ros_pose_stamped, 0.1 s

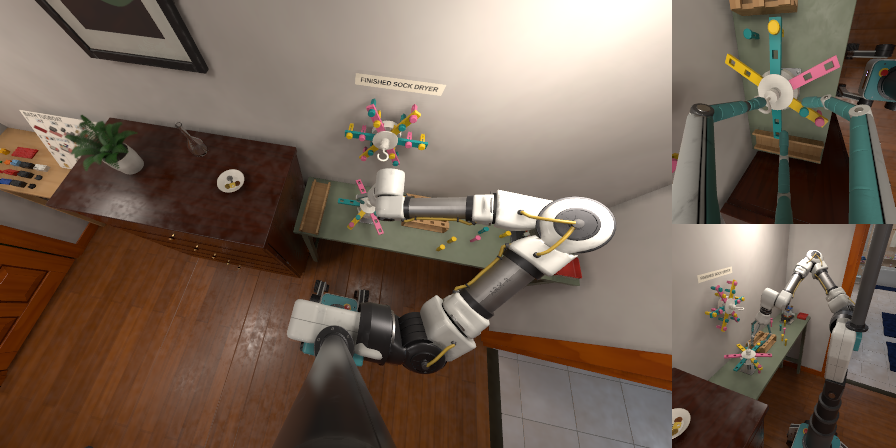R 488 -53 1031, 25 7 -96, -86 48 -19, 60, tips 0 -36 199, 32 18 199, -31 18 199. Base. Camera 62 5 1853, 35 8 -93, 21 -98 0
pose: {position: {x: 0.4877, y: -0.0526, z: 1.0309}, orientation: {x: -0.508, y: 0.851, z: -0.037, w: 0.127}}
gripper: {position: 0.0600}
thumb: {thumb_x: 0.0000, thumb_y: -0.0365, thumb_z: 0.1990}
index: {index_x: 0.0316, index_y: 0.0184, index_z: 0.1994}
middle: {middle_x: -0.0313, middle_y: 0.0181, middle_z: 0.1994}
base: {forward: 0.0000, left: 0.0000, turn_left: 0.000}

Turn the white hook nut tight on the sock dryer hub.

pose: {position: {x: 0.4851, y: -0.0535, z: 0.9974}, orientation: {x: -0.653, y: 0.751, z: -0.062, w: 0.083}}
gripper: {position: 0.0603}
thumb: {thumb_x: 0.0000, thumb_y: -0.0367, thumb_z: 0.1990}
index: {index_x: 0.0318, index_y: 0.0186, index_z: 0.1995}
middle: {middle_x: -0.0315, middle_y: 0.0182, middle_z: 0.1994}
base: {forward: 0.0001, left: 0.0000, turn_left: 0.000}
